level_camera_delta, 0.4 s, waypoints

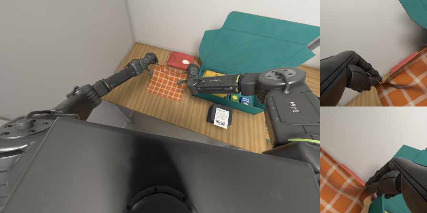R 185 548 500, 3 82 57, 16 -57 81, 0, tips 13 37 105, 20 42 105, 6 40 106, -11 38 102, -23 40 92. L -27 547 579, 37 81 45, -35 57 -74, 0, tips 10 -42 102, 19 -41 105, 0 -44 108, -11 -38 102, -23 -40 92. Base. Camera 1490, 0 91 40, 100 0 0

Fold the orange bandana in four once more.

R509530527503501502500t503526488i496485493m498491495 L509531527502500499500t505482490i497512494m503512494r500500500l500500500 B500500500
